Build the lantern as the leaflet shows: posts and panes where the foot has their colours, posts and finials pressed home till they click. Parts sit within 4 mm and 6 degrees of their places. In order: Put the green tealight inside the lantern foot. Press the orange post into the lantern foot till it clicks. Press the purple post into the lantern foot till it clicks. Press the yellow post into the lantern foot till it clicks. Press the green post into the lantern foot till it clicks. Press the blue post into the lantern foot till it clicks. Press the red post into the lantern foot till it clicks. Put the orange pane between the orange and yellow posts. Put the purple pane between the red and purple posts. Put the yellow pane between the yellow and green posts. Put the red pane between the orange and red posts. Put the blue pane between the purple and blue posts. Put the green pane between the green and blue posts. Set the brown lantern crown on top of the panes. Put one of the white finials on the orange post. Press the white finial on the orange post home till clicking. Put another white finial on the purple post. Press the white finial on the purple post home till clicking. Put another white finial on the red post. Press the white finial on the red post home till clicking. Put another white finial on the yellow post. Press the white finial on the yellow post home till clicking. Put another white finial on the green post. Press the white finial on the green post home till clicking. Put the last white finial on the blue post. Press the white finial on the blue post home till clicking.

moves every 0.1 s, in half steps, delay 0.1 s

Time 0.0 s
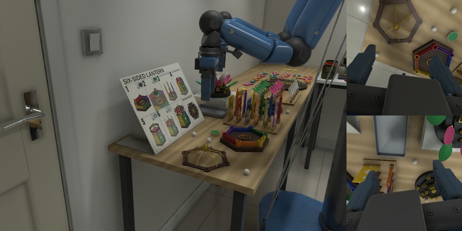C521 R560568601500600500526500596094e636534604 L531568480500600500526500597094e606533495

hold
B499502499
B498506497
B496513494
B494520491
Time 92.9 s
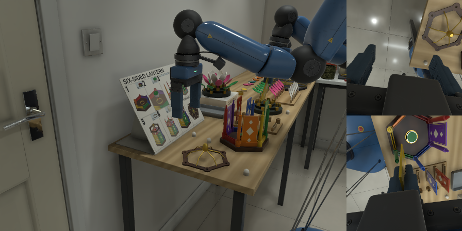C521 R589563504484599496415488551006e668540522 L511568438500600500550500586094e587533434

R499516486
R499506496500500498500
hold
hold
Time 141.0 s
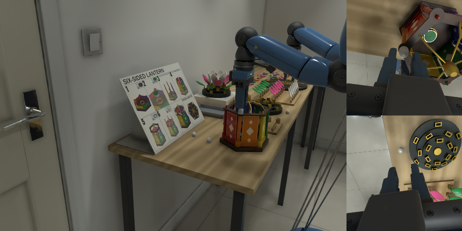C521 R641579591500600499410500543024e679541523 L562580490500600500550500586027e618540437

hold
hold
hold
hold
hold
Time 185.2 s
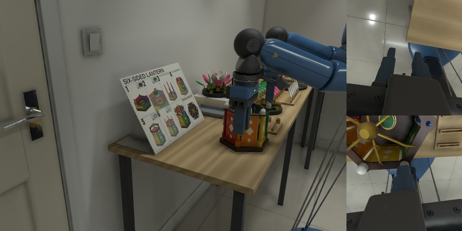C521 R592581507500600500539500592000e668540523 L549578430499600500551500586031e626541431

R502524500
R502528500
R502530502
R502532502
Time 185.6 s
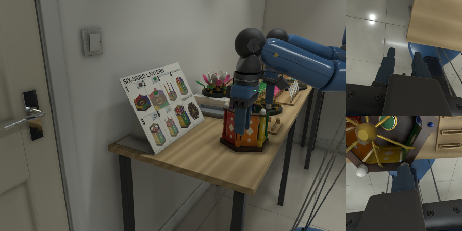C521 R592582507499600500539501592000e668540523 L550578430499600500551500586031e626540431

hold
hold
hold
hold
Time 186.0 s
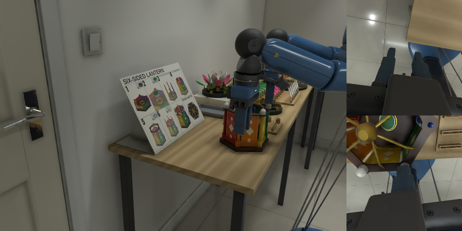C521 R592582507499600500539500592000e668540523 L549578430499600500551500586031e626540431

R504516501 L496492501500498502500
R503498504 L494480501501494504500
R498478511500500500500 L495466503500490508500
R494458522498500502500 L498456502500488512500
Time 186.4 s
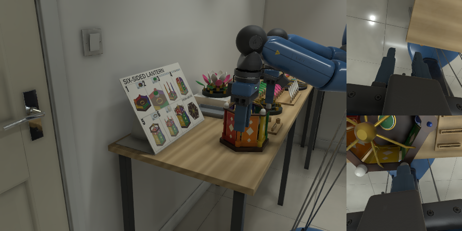C521 R592580508500600500539500592000e668540523 L548574430496600500547502588031e627541431

R488456549499500504500 L502462502500490512500
R481466577501498506500 L504474499500492508500
R474476595501498506500 L502488500501496504500
R470482602
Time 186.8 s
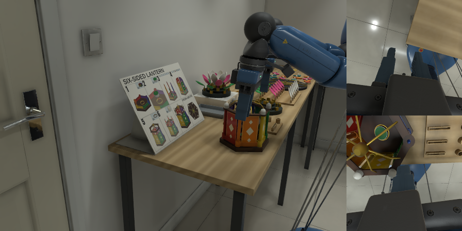C521 R589573520497600500538502593000e666540524 L549568430489599500542505591031e629540431

R467488607502500502500
R467490607
R468492606504498499500
R470492604
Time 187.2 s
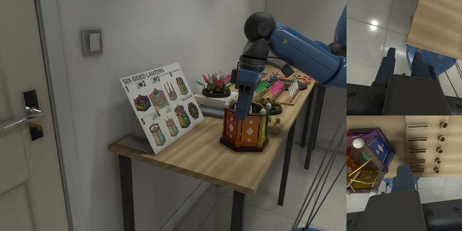C521 R581570546496600500537501593000e657538529 L548568431489599500541504591031e629540431

R472492602502498498500
R473492597501498496500
R478494574501500496500
R485496548499500496500
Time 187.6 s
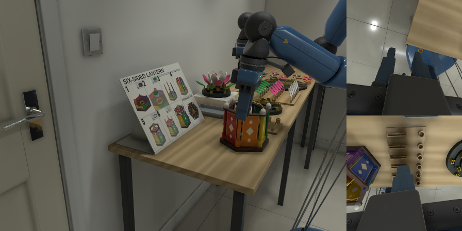C521 R576569565498600500536500593000e649535536 L549568431489599500541504591031e629540431

R494496522
hold
hold
hold
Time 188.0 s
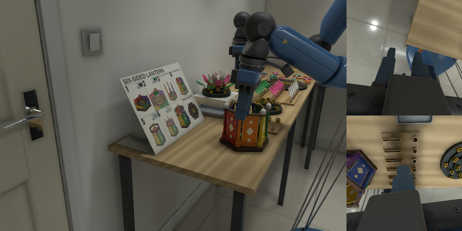C521 R574568569499600500536500593000e645533539 L549568431489599500542504591031e629540431

hold
hold
R498502500
R498502500
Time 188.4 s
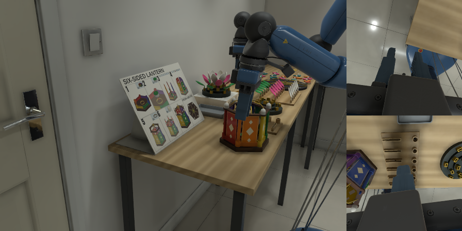C521 R574568569499600500536500593000e645533539 L549568431489599500542504591031e629540431

hold
hold
B501499500
B505499500
B513499500
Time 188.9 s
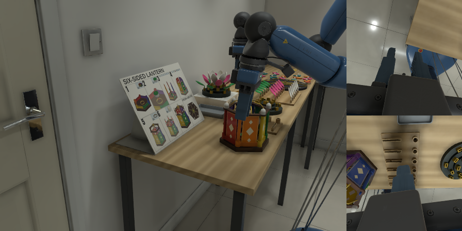C521 R574568569499600500536500593000e645533539 L549568431489599500542504591031e629540432

B521499501
B524498501
B520499500
B512499500
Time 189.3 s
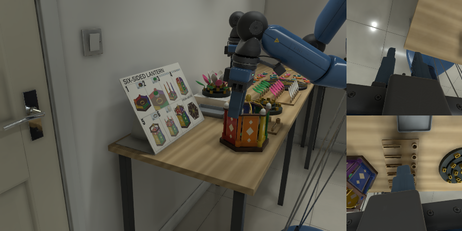C521 R568568573499600500536500593000e638533543 L543568435489599500541504591031e623540436

hold
hold
hold
hold
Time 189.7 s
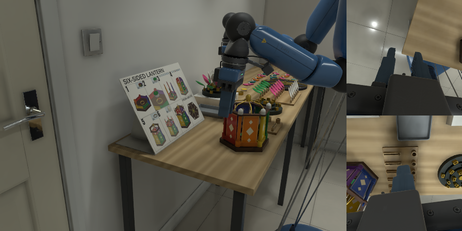C521 R564569576500600500536500593000e635533545 L539569437490599500541504591031e620540438

hold
hold
hold
hold
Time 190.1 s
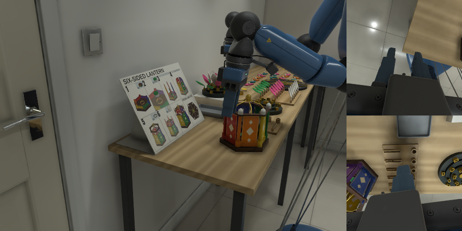C521 R565569575499600500536500593000e636533545 L540568436489599500541504591031e620540437

hold
hold
R502502500 L502502500
R498512500e500512500 L498512500e500512500
